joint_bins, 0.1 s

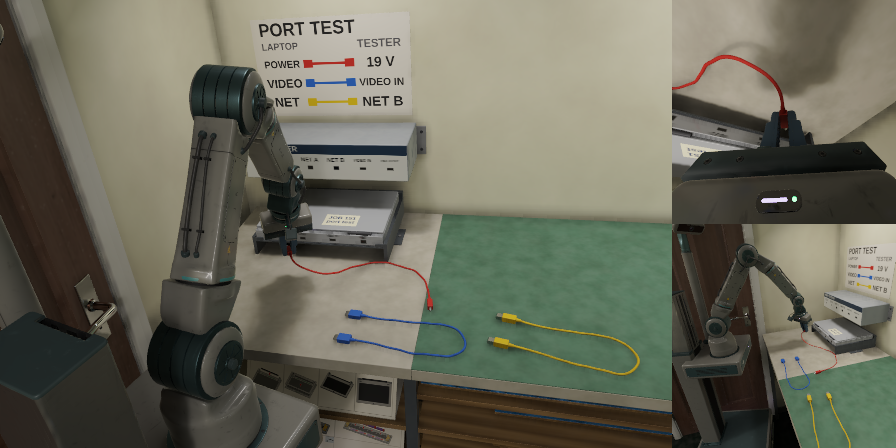R joints -3 26 14 116 7 23 -36, 539 165 88, 22 22 -95, -71 71 1, 11. Torso joints 535. Camera -371 -529 781, 74 45 -49, 47 -88 -9

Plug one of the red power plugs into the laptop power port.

103 127 109 128 125 125 163 1 128
